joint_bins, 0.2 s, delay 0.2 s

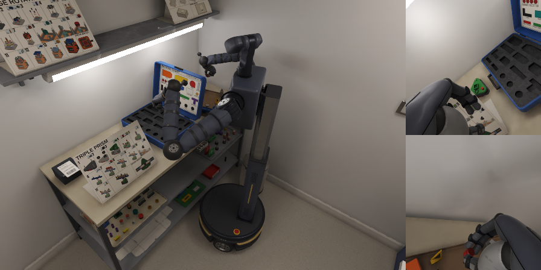R joints 65 80 -79 91 -131 95 -26, 444 -636 211, 31 -23 -92, -66 -75 -4, 6, tips 16 35 124, 23 57 125, 6 56 125, -10 43 56, -22 42 51. L joints 58 53 -31 133 70 -100 41, 437 202 386, 0 0 -100, -94 34 0, 21, tips 15 -29 125, 24 -65 125, 7 -65 125, -10 -41 66, -21 -39 60. Torso joints 841. Base. Camera -131 1249 1192, 24 -73 -64, -95 -32 2

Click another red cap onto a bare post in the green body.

134 126 132 143 118 129 116 0 128 127 129 128 128 128 128 129 129 128 128 128 128 128 128 128 128 128 128 128 128 128 57 128 128 128 128 128 128 128 128 128 128 128 128 128 128 128 128 128 128 128
